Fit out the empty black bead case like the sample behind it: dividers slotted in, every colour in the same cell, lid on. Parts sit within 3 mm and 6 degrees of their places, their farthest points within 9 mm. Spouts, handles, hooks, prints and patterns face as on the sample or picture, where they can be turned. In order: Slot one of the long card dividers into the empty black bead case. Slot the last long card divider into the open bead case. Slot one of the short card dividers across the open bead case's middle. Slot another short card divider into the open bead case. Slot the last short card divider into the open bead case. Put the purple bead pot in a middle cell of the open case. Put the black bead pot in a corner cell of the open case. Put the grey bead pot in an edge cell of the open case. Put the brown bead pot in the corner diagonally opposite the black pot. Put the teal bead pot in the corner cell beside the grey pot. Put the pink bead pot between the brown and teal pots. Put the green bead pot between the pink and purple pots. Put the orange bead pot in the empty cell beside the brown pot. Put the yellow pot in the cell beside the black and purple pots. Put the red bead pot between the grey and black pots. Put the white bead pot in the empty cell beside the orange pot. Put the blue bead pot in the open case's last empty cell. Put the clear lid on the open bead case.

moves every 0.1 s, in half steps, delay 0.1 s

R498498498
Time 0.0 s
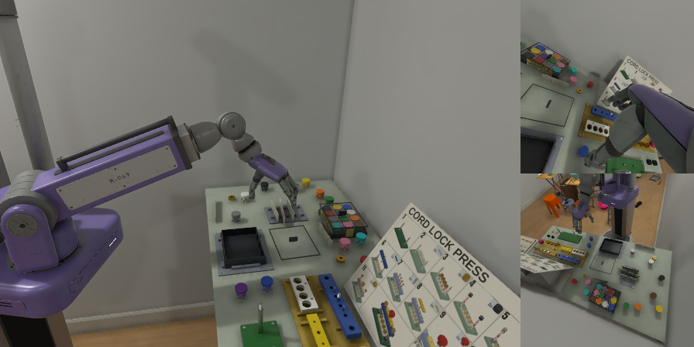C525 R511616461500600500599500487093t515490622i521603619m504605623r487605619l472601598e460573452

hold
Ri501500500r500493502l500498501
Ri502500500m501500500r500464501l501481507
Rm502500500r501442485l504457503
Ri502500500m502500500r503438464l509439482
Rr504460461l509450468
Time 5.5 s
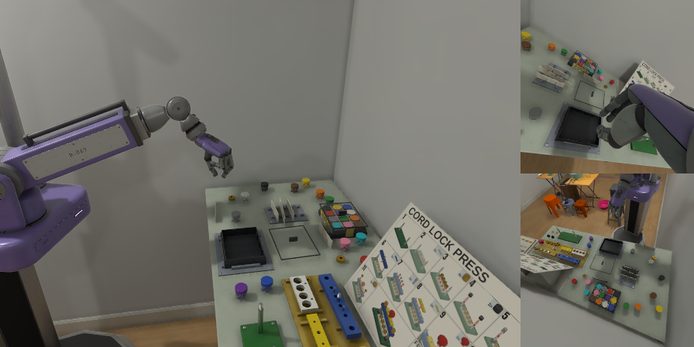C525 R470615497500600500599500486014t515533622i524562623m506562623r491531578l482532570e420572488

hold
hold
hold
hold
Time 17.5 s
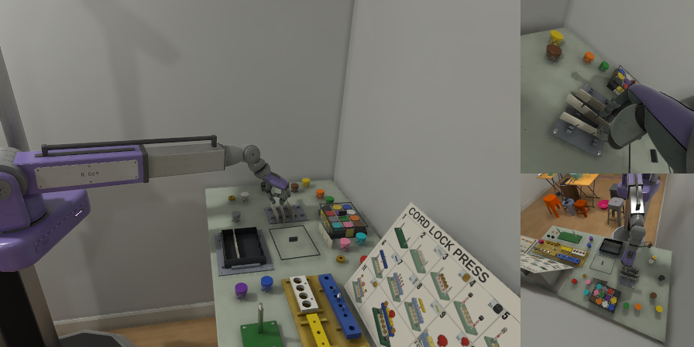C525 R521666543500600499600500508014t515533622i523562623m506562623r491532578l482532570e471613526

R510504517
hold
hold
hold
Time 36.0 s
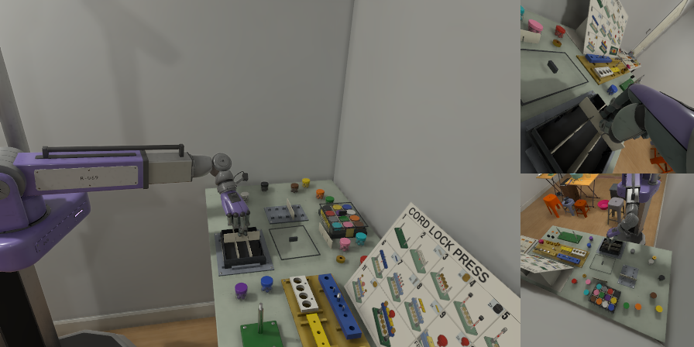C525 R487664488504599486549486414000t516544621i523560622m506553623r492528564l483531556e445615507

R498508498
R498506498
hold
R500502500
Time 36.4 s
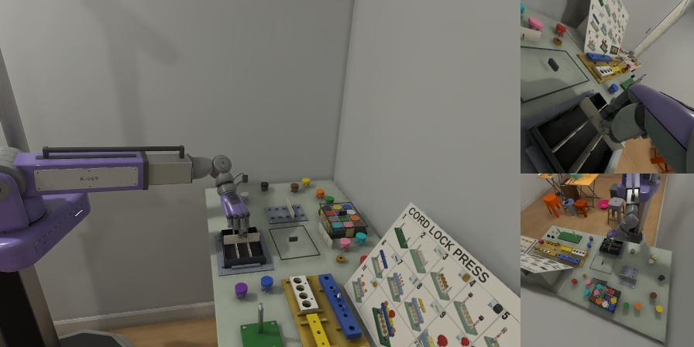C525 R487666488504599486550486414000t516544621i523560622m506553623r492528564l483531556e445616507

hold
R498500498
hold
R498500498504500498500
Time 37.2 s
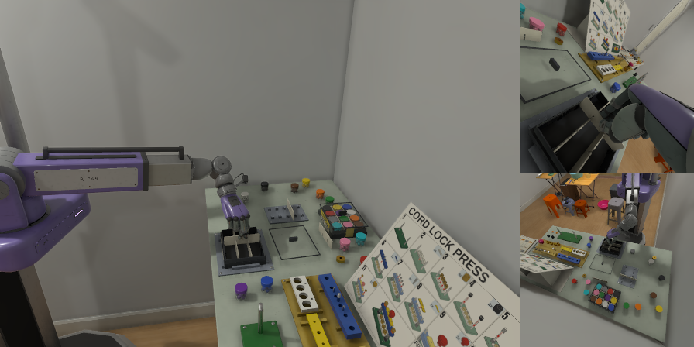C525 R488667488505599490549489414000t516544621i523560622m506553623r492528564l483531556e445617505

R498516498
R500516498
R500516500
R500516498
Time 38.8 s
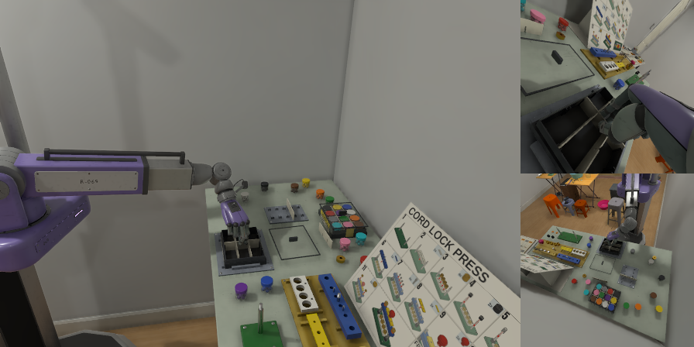C525 R487672488505599490549489414003t515541621i523562623m506556623r492528564l483531556e445621505

R506464499500496500500t500495500i500502499m500505499r500500503l500499505
R518464502500490500500
R533472507500482500500t500496500i501501500m501503500r499502508l500500503
R553482509500474500500l500501507
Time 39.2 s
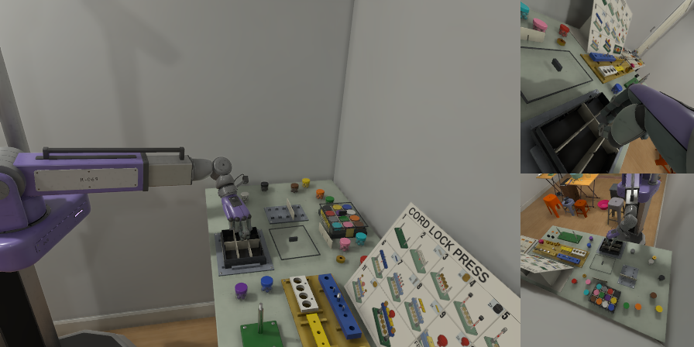C525 R489667488505599490552489415012t515536621i523565622m506561622r492528567l483530559e446616505

R567486513500466498500r499501505l500501506
R575488514500462498500i500498500r500502506l499501507
R577488514502460498500t500499501r500501503l499502504
R577488516502460498500i500497500r500501503l500501502
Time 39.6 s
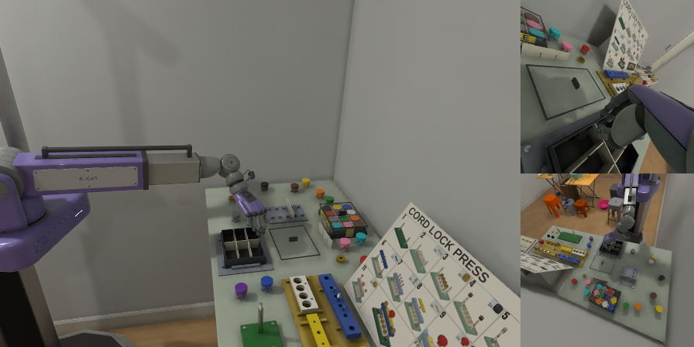C525 R503664491507599491570489429015t515534621i524565623m506562623r492530575l482531566e454614504

R577490514500460498500l500501503
R579494514500460498500
R579496514502460498500
R579498514502458498500
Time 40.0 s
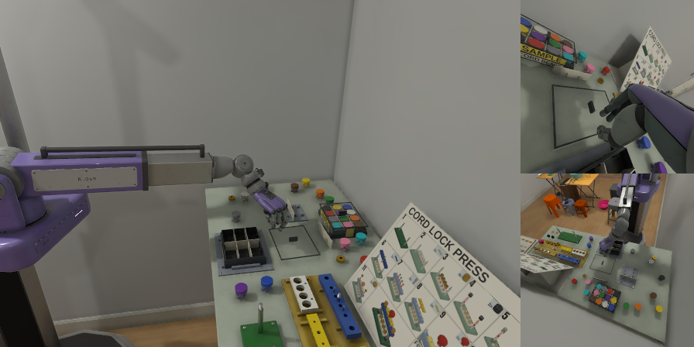C525 R519662495509599493587489451014t515533622i524563623m506562623r492531578l482532569e465613500

R579500514502458496500
R579502514502460496500
R577504516502460498500
R579506514500460498500
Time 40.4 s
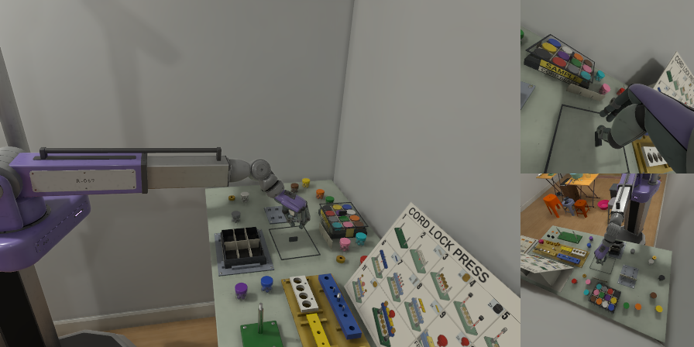C525 R536663498511599497597489478014t515533622i524562623m506562623r492531578l482533570e478613496

R579508514500460498500
R573510513502462498500
R569512511502464498500
R551516509502472498500
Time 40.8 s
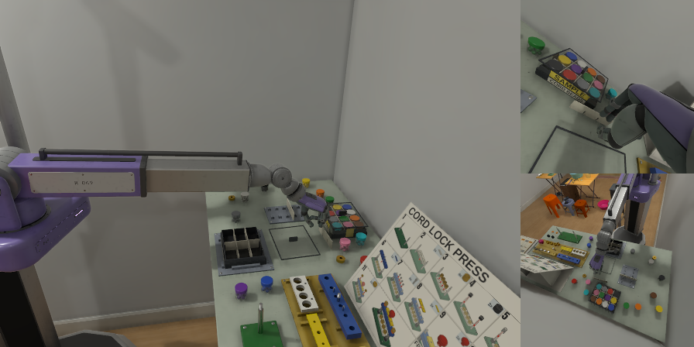C525 R552665502511599500599489506014t515533622i524562623m506562623r492531578l482533570e494615491

R534520505502482500500
R516514502502490500500
hold
hold
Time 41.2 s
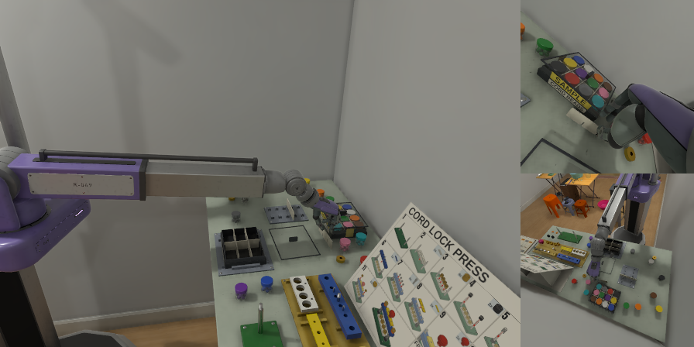C525 R560668503511599502597489521014t515533622i524562623m506562623r492531578l482533570e504619488

hold
Rt500503500i500496499m500496500
Rt501505498i500497499m500497499
Rt500501500i500499500m500499500
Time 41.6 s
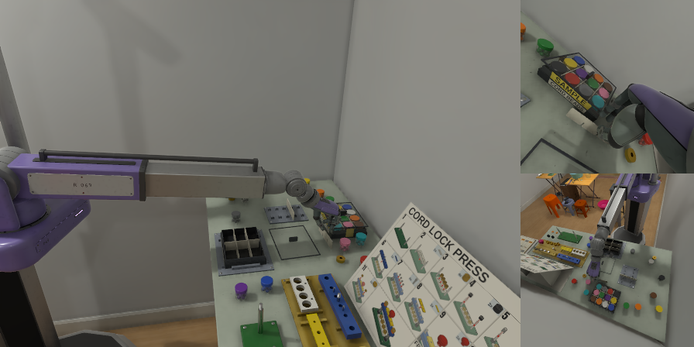C525 R561669503511599503597488521011t515534622i524560622m506561623r492531578l482533570e504619488

Rt500502499i500503500m500499499
Rt501507498i499499500m500496499r500500498l501499499
Rt502514495i499495499m499492497r500499496l501499496
Rt500499501i500498500m500500501r499500500l500500501
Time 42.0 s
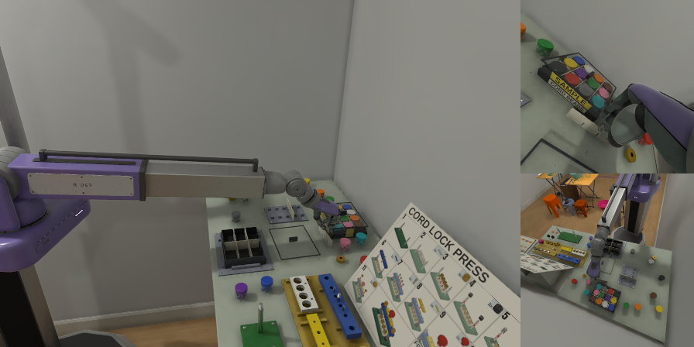C525 R561669503511599503597488521004t516540620i523560622m506558622r492531577l482532569e504619488

Rt499498501i500499500m500501501r500500501
R498506500t499492503i501501500m501504502r500501502l500501502
R498518500l501500502
R498526500
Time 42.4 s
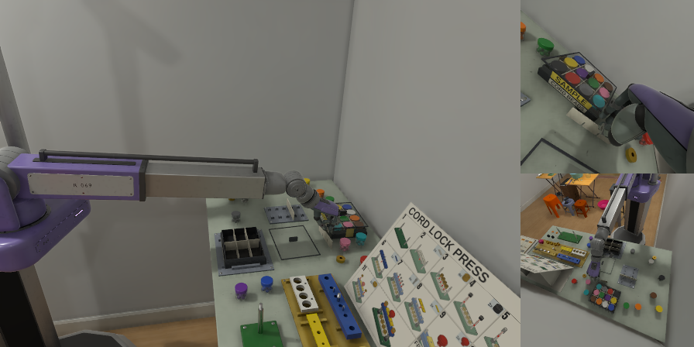C525 R560670503511599503597488521004t515539621i524558622m506558623r491531578l482532570e504619488

R498528498
R496522498
hold
Rl500501500
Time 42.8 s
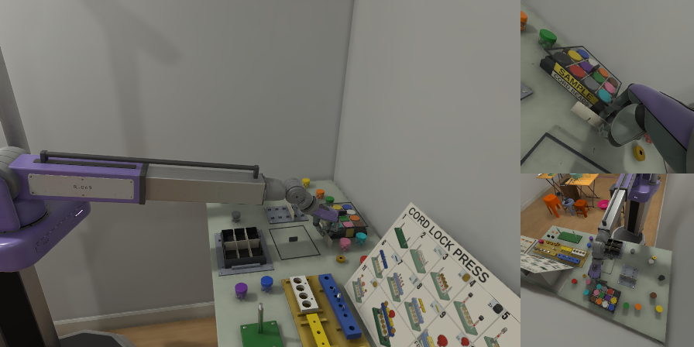C525 R560675503511599503597489521006t515537622i524558622m507558623r492532578l482532571e504625488

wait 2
Rt500503500i500496499m500496500
Rt500505500i500495499m500495500
Ri500495499m500495500
Rt500504500i500496499m500496500
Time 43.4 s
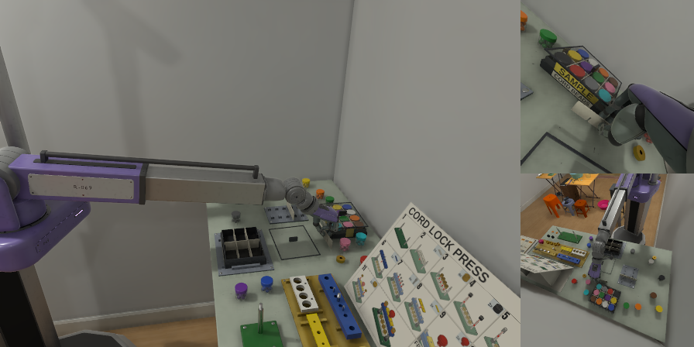C525 R560675503511599503597488521004t515538622i524557622m507557623r492532578l482532570e504625488

R498488500t500504498i499498499m499498498
R498468500t501511495i498495499m499495497r500499496l501499497
R492448499500504500500t502518491i498493497m499492495
R484434496500510500500r500499496l502499496
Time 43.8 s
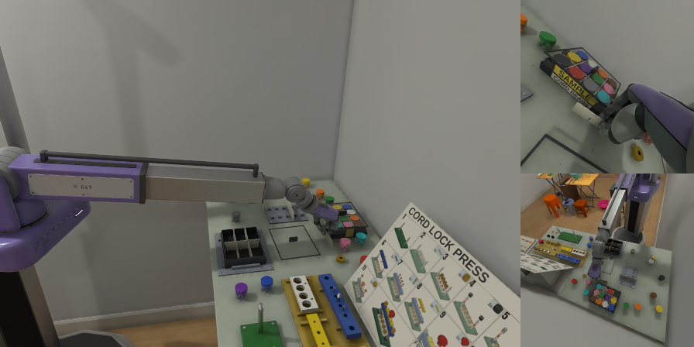C525 R560673504511599503597488521000t515540622i524554621m506554623r492532578l482532570e504622488

R476436496500514500500i498492497m499491496r500499496l502500496
R468454497500518502500r500499496l502500496
R458474496500524502500r500499496l501499496
R448484495500530502500r500499496l501499496
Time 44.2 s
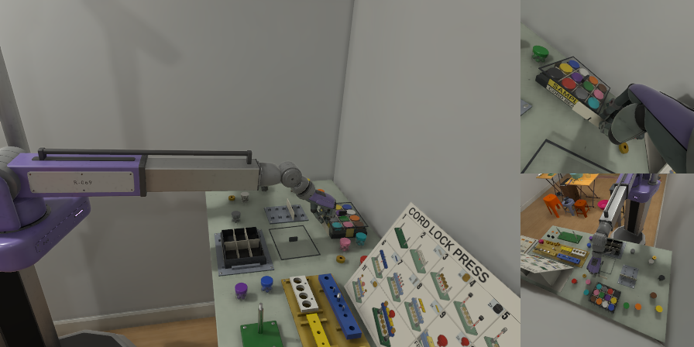C525 R556661503511599502599489512000t515541621i524554621m506553622r492530573l483531564e499612490

R442488494500534502500
R440490496500536504500r500499496l500500497
R440492494500536504500
R440492494500536502500r500499496l500500498
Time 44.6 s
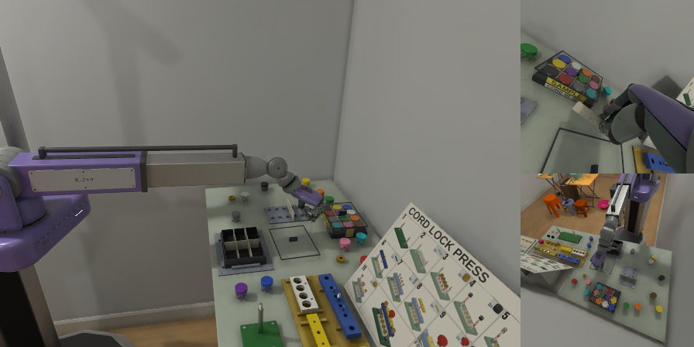C525 R546659502510600500599490492000t515541621i523553621m506553622r492529570l484530560e488610496

R440492494500536502500r500500496l500501498
R440492494500536504500
R440494494500536504500
R440496494502536502500r500500497
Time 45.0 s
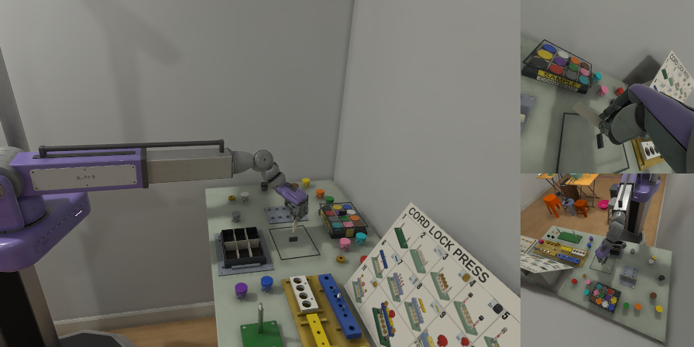C525 R533658501507600498593492463000t515541621i523553621m506553622r492529565l483531557e478608502

R440496496502536502500
R440498494502536504500
R440500494502536504500
R440500494502536504500
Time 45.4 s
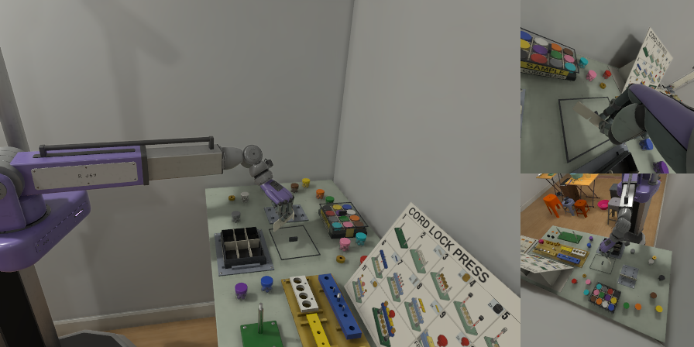C525 R521657500505600497580494440000t515541621i523553621m506553622r492529564l483531556e469607506

R440502494502536504500
R440502494502536504500
R440504494502536504500
R440504494502536502500
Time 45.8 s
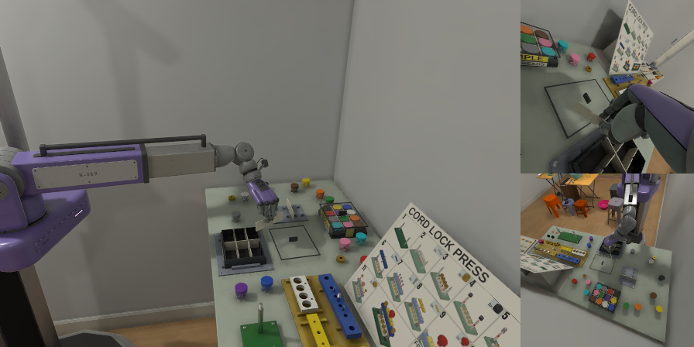C525 R508658499503600497562496422000t515541621i523553621m506553622r492529564l483531556e463607510

R440506494502536502500
R440508494502536504500
R440508494504536504500
R442508494504534502500
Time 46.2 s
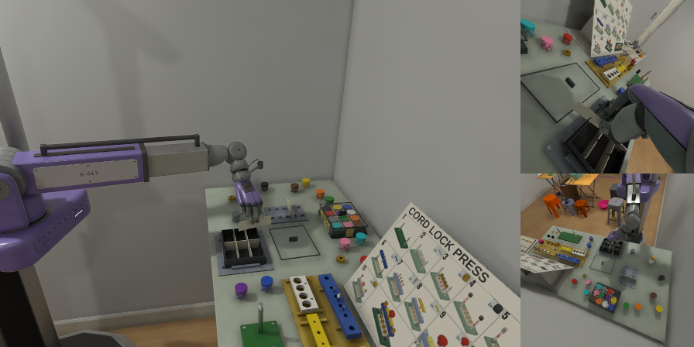C525 R496659498502600498540498408000t515541621i523553621m506553622r492529564l483531556e458608513

R452508495502528502500
R464508496502522502500
R478504498502514502500
hold
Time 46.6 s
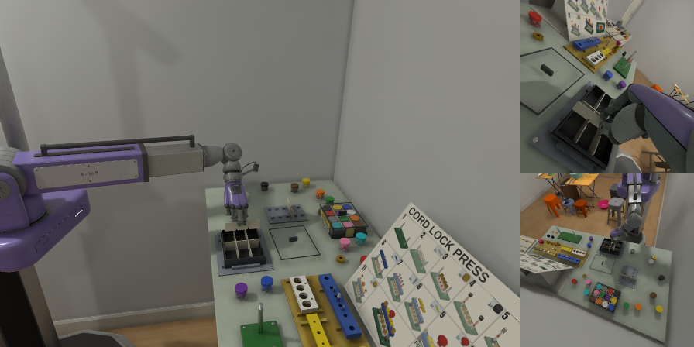C525 R487661497501600499522499402000t515541621i523553621m506553622r492529564l483531556e454609513

hold
R498500498
hold
hold
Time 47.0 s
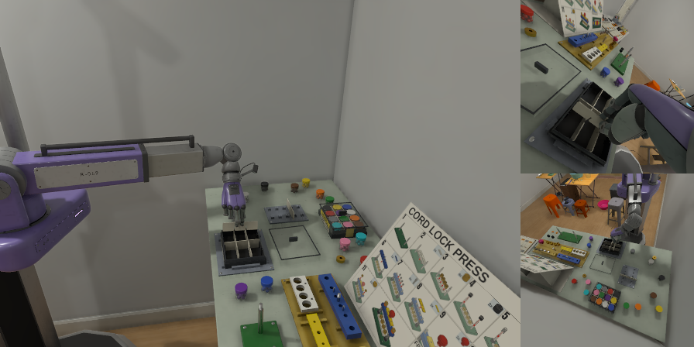C525 R485661497500600500517500402000t515541621i523553621m506553622r492529564l483531556e453609513

R498504500498498498500
R498512498498496496500
R498514498498496496500
R498510498
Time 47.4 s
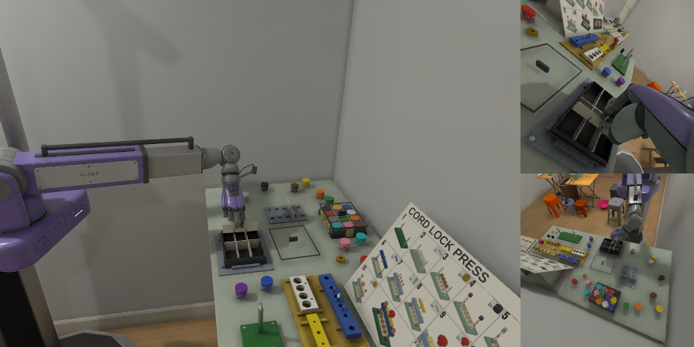C525 R485663497502600499519499402000t515541621i523553621m506553622r492529564l483531556e452611513

R498508498t501516493
R498508498
R498508498
R498506498
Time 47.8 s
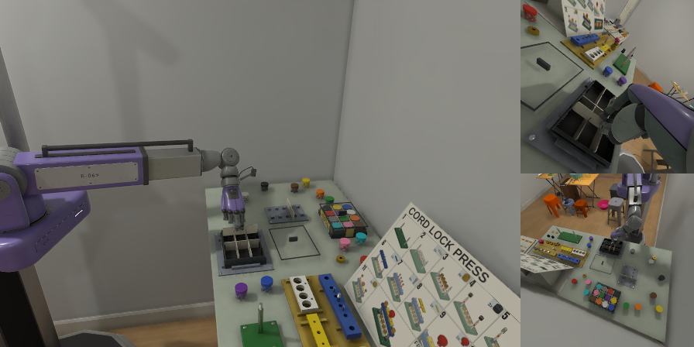C525 R485665497503600499520498402000t515541621i523553621m506553622r492529564l483531556e452613513

R498506498
R498506498
hold
hold
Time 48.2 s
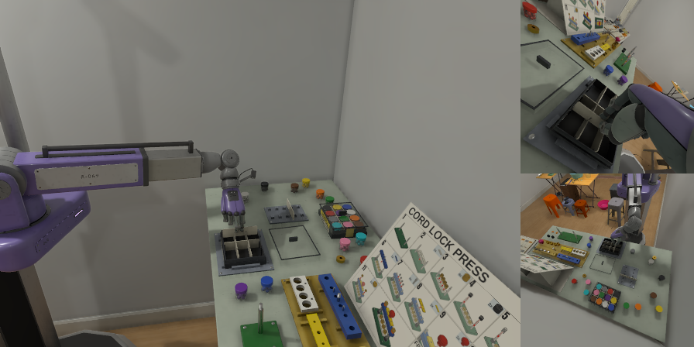C525 R485667497503600499520498402000t515541621i523553621m506553622r492529564l483531556e452614513

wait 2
R500500500
R500502500500502502500
R498506500
R498510498
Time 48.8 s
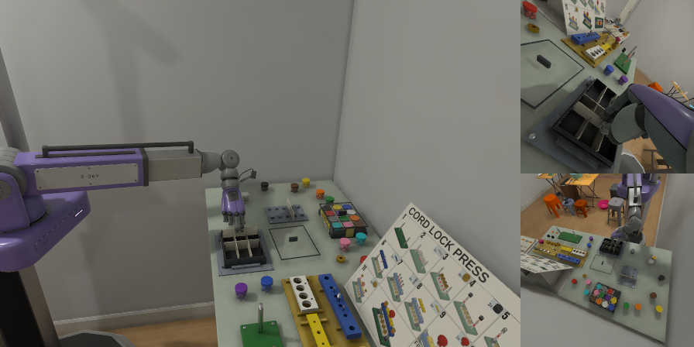C525 R485667497502600499519498402000t515541621i523553621m506553622r492529564l483531556e452615513

R498514498
R498516498
R498518498
R500516498
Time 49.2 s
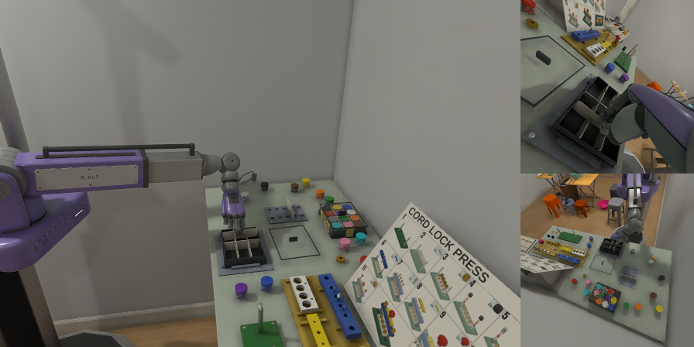C525 R485670497502600498519498402000t515541621i523553621m506553623r492529564l483531556e452617514

R500514498
R498512500
R498506500
hold
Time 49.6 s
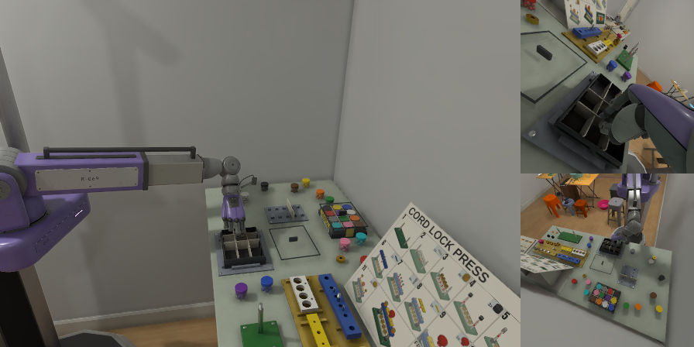C525 R485673497502600498519498402000t515541621i523553621m506553623r492529564l483531556e453620514

hold
R498500498t501508497i499496499m500496498r500500499
Rt501500500i500501500m500501500r500500499
R498498498t500499500r499500500
Rr499500500
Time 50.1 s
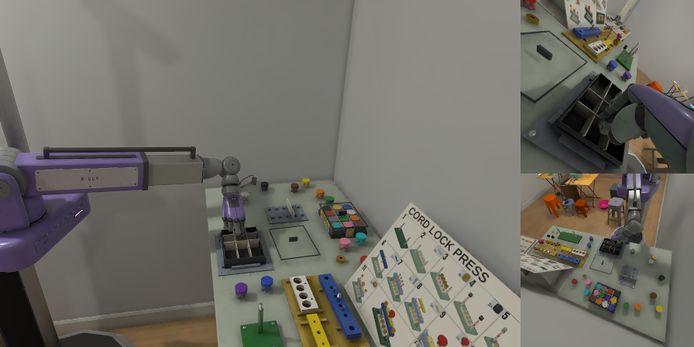C525 R485673497502600499519498402000t515540622i523554621m506554623r492529564l483531556e453620514

Rt500499500i500501500m500501500r500500499
Rm500502500r500500501l500500501
Rt500495500i500505501m500506500
R500492500t500494500i500506501m500506500r500500503l500499505
R500476500500498500500t500495500m500505500r499502509l500499507
R502462502500496500500l500500506
